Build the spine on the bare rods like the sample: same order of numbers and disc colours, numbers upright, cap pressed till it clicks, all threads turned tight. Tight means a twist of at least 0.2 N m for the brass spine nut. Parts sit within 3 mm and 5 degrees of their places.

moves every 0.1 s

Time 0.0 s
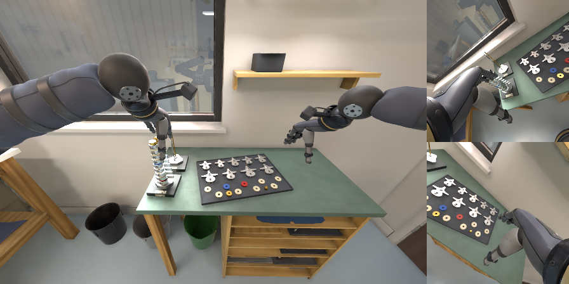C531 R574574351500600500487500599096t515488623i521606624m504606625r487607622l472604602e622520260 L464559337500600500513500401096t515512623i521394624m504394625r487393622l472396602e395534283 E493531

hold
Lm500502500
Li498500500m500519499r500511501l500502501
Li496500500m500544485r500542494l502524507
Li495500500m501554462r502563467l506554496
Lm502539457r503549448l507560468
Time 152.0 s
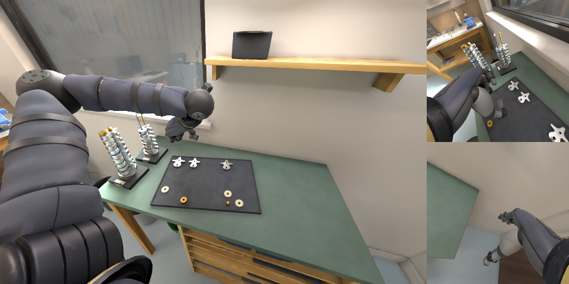C536 R636573280500600500551500586096t515488623i521606624m504606625r487607622l472604602e618517178 L475582358511594534595501467024t517480606i516426608m506456574r490460566l479461560e414527323 E530536

L544547484499503499500e548500523
L542550485500502498500e550507522
L540551485501502498500e551513521
L539550483502502499500e554518519
L539549481502502499500e556521515
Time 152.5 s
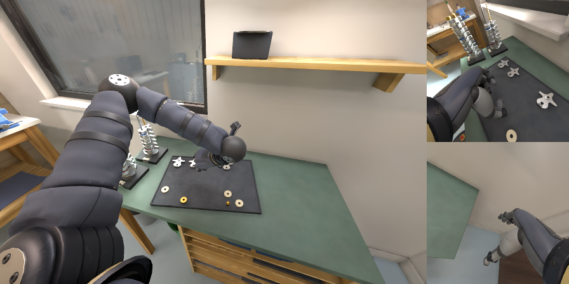C536 R636573280500600500551500586096t515488623i521606624m504606625r487607622l472604602e618517178 L496607350513593535593501464024t517480606i516426608m506456574r490460566l479461560e443531335 E530536

L538549480501502499500e557524510
L535546479500502499500e551527506
L530540479
L523530483499501500500
L515519488499501500500
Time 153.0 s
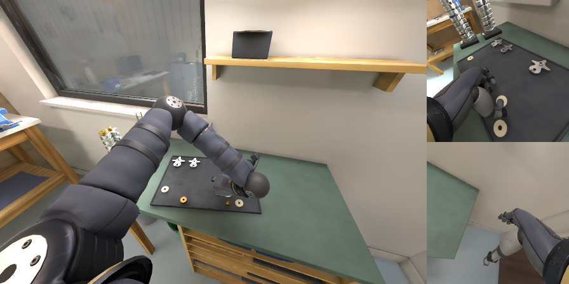C536 R636573280500600500551500586096t515488623i521606624m504606625r487607622l472604602e618517178 L514630339514593535593501462024t517480606i516426608m506456574r490460566l479461560e469545337 E530536

L507509494
L502503498
hold
hold
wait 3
L499510501
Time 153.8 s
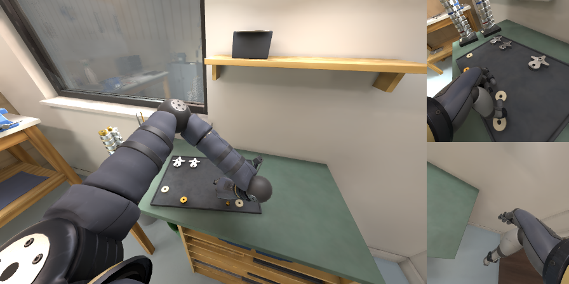C536 R636573280500600500551500586096t515488623i521606624m504606625r487607622l472604602e618517178 L515632338514593535592500462024t517480606i516426608m506456574r490460566l479461560e472547337 E530536

L498520501
L499521501
L500516500t500497500i501504500
L500509500t501490500i501505500
L500504500i501505500
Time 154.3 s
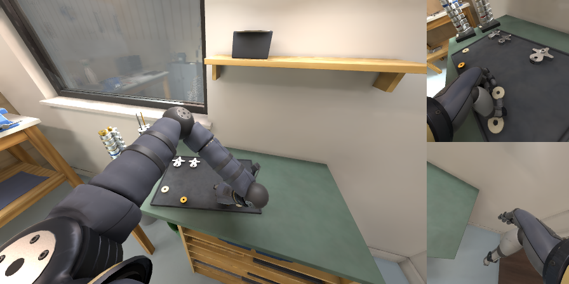C536 R636573280500600500551500586096t515488623i521606624m504606625r487607622l472604602e618517178 L515641338514593535592500462021t517478606i517428608m506456574r490460566l479461560e474553337 E530536

L500501500t500498500i500505500
Lt499505500i500501500
Lt499502499i500503498m500500499r500500499l500500499
Lt500499499i501503498m500500497r500500497l500500497
Lt500496499i500505499
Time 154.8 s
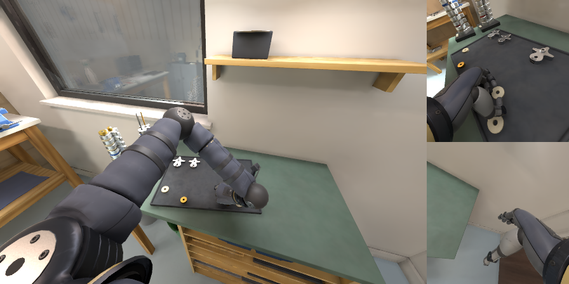C536 R636573280500600500551500586096t515488623i521606624m504606625r487607622l472604602e618517178 L515641338514593535592500462016t517475606i518433607m506456573r490460565l478461559e474553337 E530536

Li500504500m500500497r500500497l501500497
Lt500496499i500505499m500500497r500500497
Lt500495498i501506498m500500497l500499498
Lm500500497r500499498l500499498
Lt500494498i501507498m500500497r500499498l500499498
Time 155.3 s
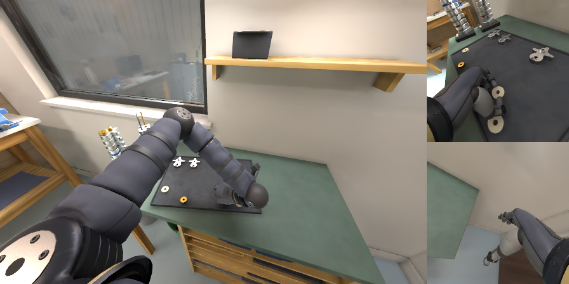C536 R636573280500600500551500586096t515488623i521606624m504606625r487607622l472604602e618517179 L515641338514593535592500462015t517475607i517433608m506456568r490460561l479460555e474553338 E530536

L499499500
L499490500t500493497i501508497m500500497r500499498l500499498
L500481501
L498478502m500499498r499499498l500499498
L495479504
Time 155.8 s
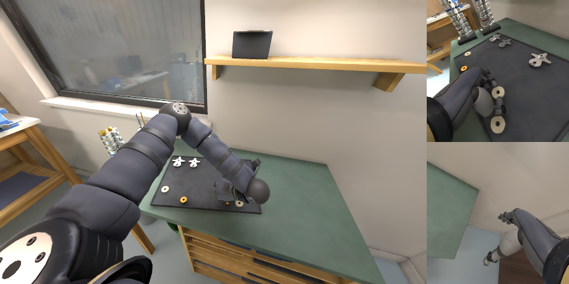C536 R636573280500600500551500586096t515488623i521606624m504606625r487607622l472604602e618517178 L514634339514593535592500462015t517474607i517433608m506456564r490458558l478458552e472549338 E530536

L487476511499499500500
L479470519498498500500
L471464525497498500500m500500499r500499499
L465461530496497500500
L461461532497497500500e446476491
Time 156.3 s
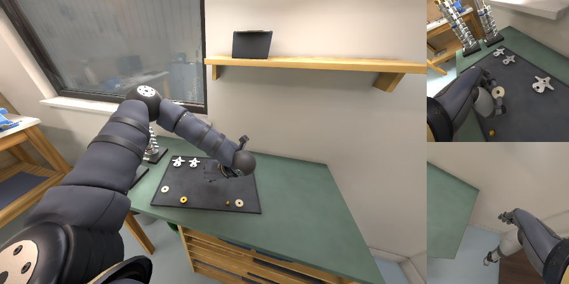C536 R636573280500600500551500586096t515488623i521606624m504606625r487607622l472604602e618517178 L502617349514594531594498465015t517474607i517433608m506455563r490457556l478458551e451537337 E530536

L459462532498497501500
L458464532499498501500
L457466532500498500500
L456467532501498500500
L454467531502497501500
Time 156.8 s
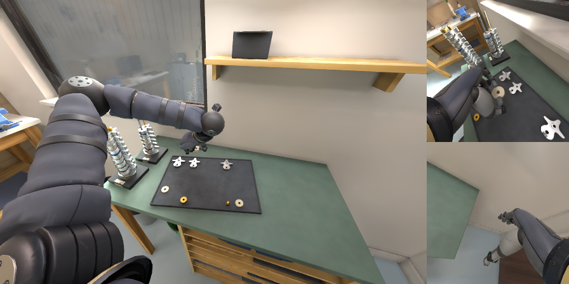C536 R636573280500600500551500586096t515488623i521606624m504606625r487607622l472604602e618517178 L479598367512595529595497469015t517474607i517433608m506455563r490457556l478458551e422532329 E530536

L453468529503498501500
L452470528504498501500e463505480
L451472527e466507480
L449473526503498500500e470511481
L447476525e472517482
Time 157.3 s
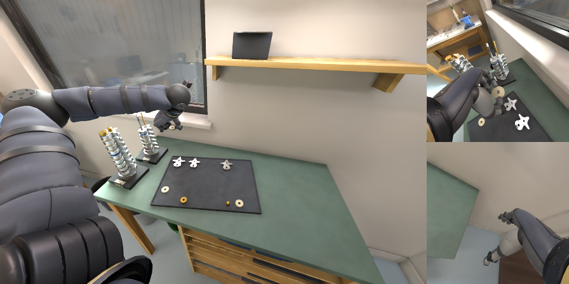C536 R636573280500600500551500586096t515488623i521606624m504606625r487607622l472604602e618518178 L452582382511593534596499472015t517474607i517433608m506455563r490457556l478458551e402536318 E530536

L446477525502499501500e476522485
L445481525
L444485523501499501500
L446489521
L451492519501499500500
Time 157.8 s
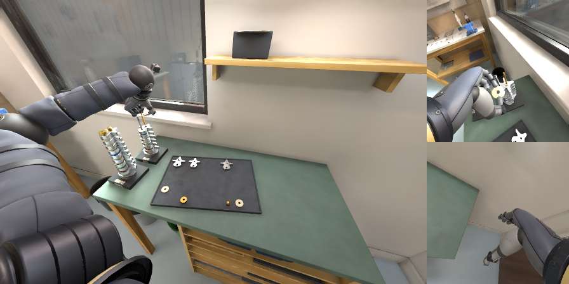C536 R636573280500600500551500586096t515488623i521606624m504606625r487607622l472604602e618517178 L422572395510593535596500473015t517474607i517433608m506455563r490457556l478458551e391546310 E530536

L463495515i502509496
L476497510
L489498505
L497499501
L500499500
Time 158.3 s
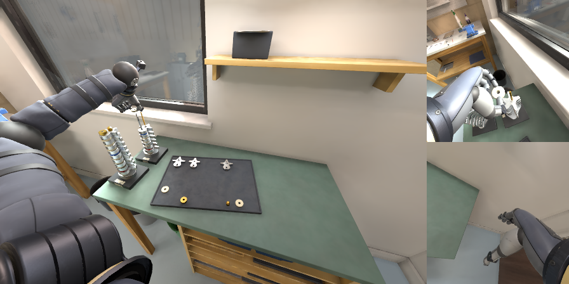C536 R636573280500600500551500586096t515488623i521606624m504606625r487607622l472604602e618517178 L409571400510593536596500474015t517474607i518433608m506455563r490457556l478458551e390549309 E530536

hold
hold
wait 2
L501505500500500501500
L502509500
L501510500500500501500
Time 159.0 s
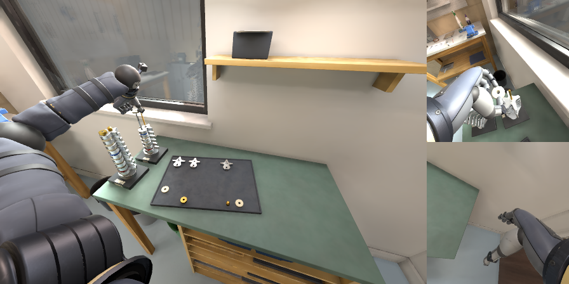C536 R636573280500600500551500586096t515488623i521606624m504606625r487607622l472604602e618517178 L410573400509593536596501474015t517474607i518433608m506455563r490457556l478458551e390549309 E530536

L500510500
L500512500
L500515500
L500521500
L500526500
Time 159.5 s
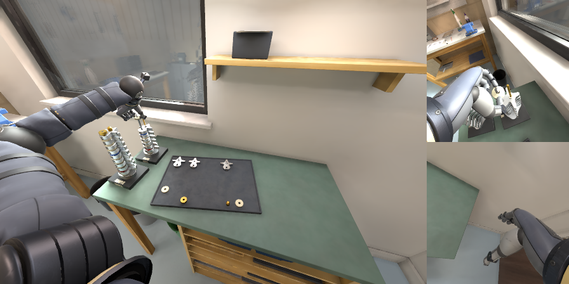C536 R636573280500600500551500586096t515488623i521606624m504606625r487607622l472604602e618517178 L410582400509593536596501474015t517474607i518433608m506455563r490457556l478458551e389552308 E530536

L500531499
L500532500
L500525500
L500517499t500495498i501507497
L500509499t500498499i500502499
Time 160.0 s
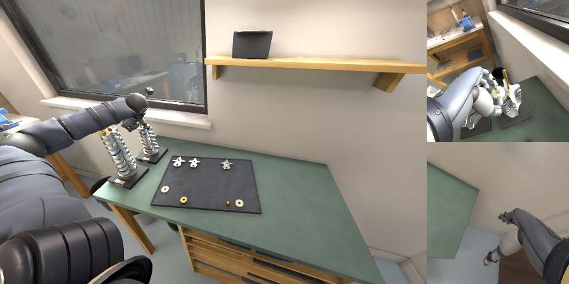C536 R636573280500600500551500586096t515488623i521606624m504606625r487607622l472604602e618517178 L410595400508593536597501474015t517474607i518433608m506455563r490457556l478458551e388555307 E530536

L500504500t500501500i500499500
Lt500503500i500498500
Lt500504500i500496500
Lt499506501i499492500m500501502r500501502l500501501
Lt499504500m500501506r500503503l500502503
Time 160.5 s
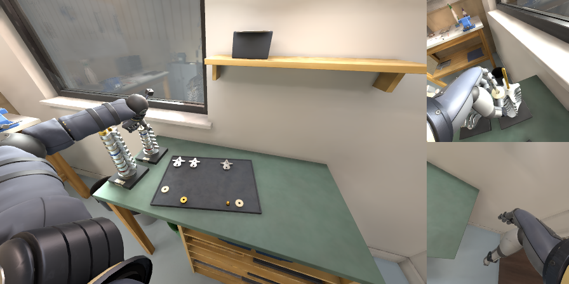C536 R636573280500600500551500586096t515488623i521606624m504606625r487607622l472604602e618517178 L410596400509593536596501474022t517479607i518429608m506455563r490457557l478458551e388555307 E530536

Lr500502506l501502506
L500496500m500500506r500501505l500501504
L500486499i499500499m500500506l500500503
L500474496r500500502
L500461492r500500502l501500502
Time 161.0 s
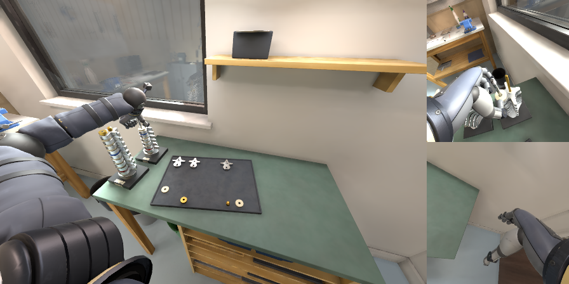C536 R636573280500600500551500586096t515488623i521606624m504606625r487607622l472604602e618517178 L410588398509593536597501474026t516481607i516425607m506456573r490460563l478460557e387555307 E530536

L502456488t500503500i500497500m500500501r500500502
L507460488500499500500r500500502
L514469490501498500500l500501501
L524481494502498499500
L532493496502497499500
